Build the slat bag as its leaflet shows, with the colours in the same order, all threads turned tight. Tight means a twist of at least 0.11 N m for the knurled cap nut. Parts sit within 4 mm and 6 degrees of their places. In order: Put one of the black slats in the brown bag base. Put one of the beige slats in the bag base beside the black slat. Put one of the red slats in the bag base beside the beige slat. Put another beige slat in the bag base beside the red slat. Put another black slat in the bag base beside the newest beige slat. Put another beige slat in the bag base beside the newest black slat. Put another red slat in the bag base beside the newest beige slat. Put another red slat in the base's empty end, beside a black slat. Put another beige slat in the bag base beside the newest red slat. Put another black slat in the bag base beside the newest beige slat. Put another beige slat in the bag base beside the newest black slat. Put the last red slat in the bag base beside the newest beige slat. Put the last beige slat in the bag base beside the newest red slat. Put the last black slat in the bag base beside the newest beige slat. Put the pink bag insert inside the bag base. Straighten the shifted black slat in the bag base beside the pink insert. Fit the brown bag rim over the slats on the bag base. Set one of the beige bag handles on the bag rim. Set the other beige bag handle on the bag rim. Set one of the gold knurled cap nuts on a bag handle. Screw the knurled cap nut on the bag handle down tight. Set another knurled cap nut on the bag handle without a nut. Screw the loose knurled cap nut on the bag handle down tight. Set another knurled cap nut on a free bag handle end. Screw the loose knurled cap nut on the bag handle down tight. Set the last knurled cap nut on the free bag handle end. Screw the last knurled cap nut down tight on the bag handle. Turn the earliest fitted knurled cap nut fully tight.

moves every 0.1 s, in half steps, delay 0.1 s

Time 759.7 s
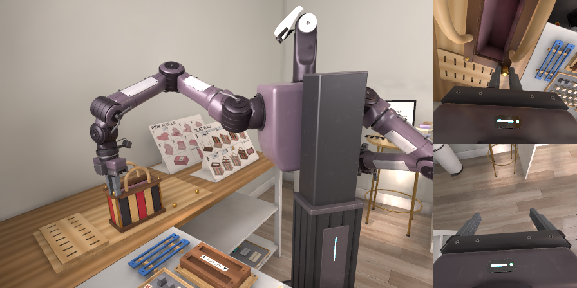C516 R680639551548573549571500430110e673580440 L409596448500600500586500449018e459502497

L502498498500530500500
L502498498500538500500e502496498
L502498500500564500500e503490495
L504498499500578500500
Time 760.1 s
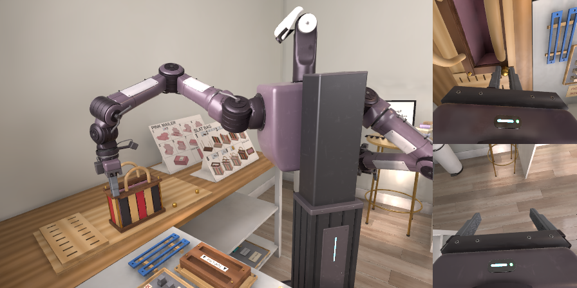C516 R680639552548573549571500430110e673580440 L409596448500600500551500414017e459503497

L504498497500580500500
L502498498500578500500
L502498498500574500500e497514507
L502498498500548500500
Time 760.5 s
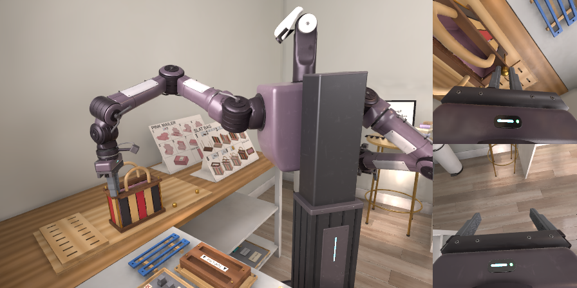C516 R680639552548573549571500430110e673580440 L409596448500600500495500400018e458505499

hold
hold
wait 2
L502498498500502500510
L502498498500502500509
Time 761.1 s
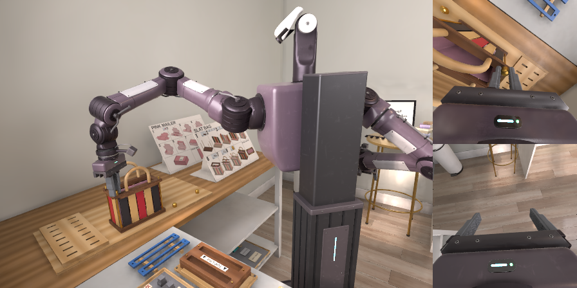C516 R680639551548573549571500430110e673580440 L409596448500600500474500403017e458506499

hold
hold
L502490500
L502474500e511472496
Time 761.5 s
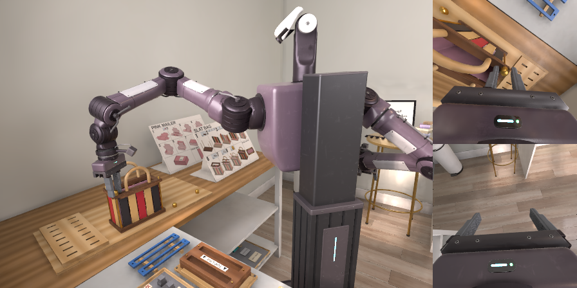C516 R680639551548573549571500430110e673580440 L409596448500600500474500404027e458506499

L502470500e516454487
Le515456483
Le513460481
Le512462479
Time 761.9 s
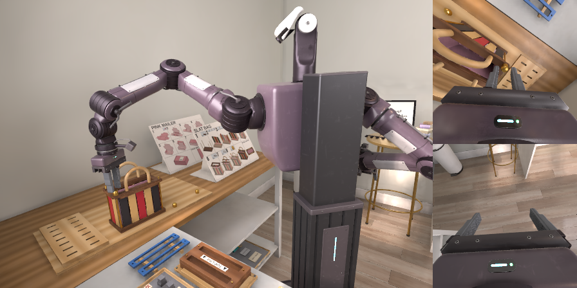C516 R680639551548573549571500430110e673580440 L409592448500600500474500404026e460499496

Le512464477
L504478497500498500504
L502442498
L504426501
